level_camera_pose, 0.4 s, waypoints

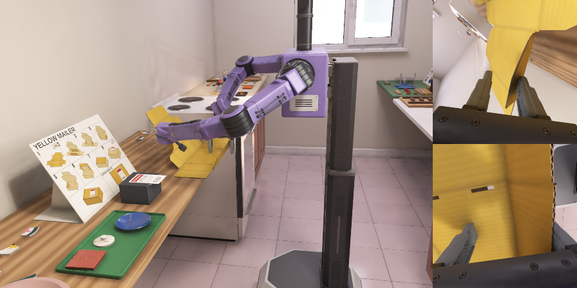R -3 585 1750, -1 100 0, 97 1 -24, 94. L -230 448 1624, -9 26 96, -83 51 -21, 41. Base. Camera 1439, -1 30 95, 100 5 0
R499646688499600500597501476094 L442612656491526596417551479041 B500500500

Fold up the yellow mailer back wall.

R500648688501600499597499477094 L462608652499528596411544486047
